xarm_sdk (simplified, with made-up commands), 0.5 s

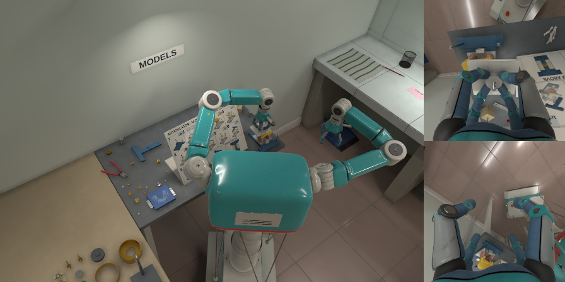R 358 -381 164, -1 -1 -100, -56 83 0, 84, tips 0 -48 123, 49 0 123, 0 49 123, -49 0 123. L 440 -40 134, -1 0 -100, -97 24 1, 22, tips 0 18 123, 19 0 123, 0 -18 123, -17 0 123. Base. Camera -800 180 1474, 64 2 -77, 5 -100 2
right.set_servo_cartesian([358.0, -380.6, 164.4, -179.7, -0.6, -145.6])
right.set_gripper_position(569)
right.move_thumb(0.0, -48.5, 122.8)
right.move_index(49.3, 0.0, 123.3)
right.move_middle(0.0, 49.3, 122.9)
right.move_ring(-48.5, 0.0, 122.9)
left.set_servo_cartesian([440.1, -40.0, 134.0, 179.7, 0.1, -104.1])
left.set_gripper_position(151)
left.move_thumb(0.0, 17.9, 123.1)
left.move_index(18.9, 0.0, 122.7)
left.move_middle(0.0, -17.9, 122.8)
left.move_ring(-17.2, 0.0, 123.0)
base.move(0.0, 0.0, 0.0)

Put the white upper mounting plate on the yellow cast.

right.set_servo_cartesian([358.0, -380.3, 164.5, -179.7, -0.6, -145.6])
right.set_gripper_position(568)
right.move_thumb(0.0, -49.5, 122.8)
right.move_index(49.0, 0.0, 123.3)
right.move_middle(0.0, 49.9, 122.9)
right.move_ring(-48.9, 0.0, 122.9)
left.set_servo_cartesian([468.2, -65.7, 119.0, 179.9, 0.0, -99.9])
left.set_gripper_position(54)
left.move_thumb(0.0, 6.7, 118.0)
left.move_index(0.9, -5.0, 113.7)
left.move_middle(-1.0, -1.1, 113.9)
left.move_ring(-3.2, -5.0, 116.0)
base.move(-0.1, 0.0, 0.0)
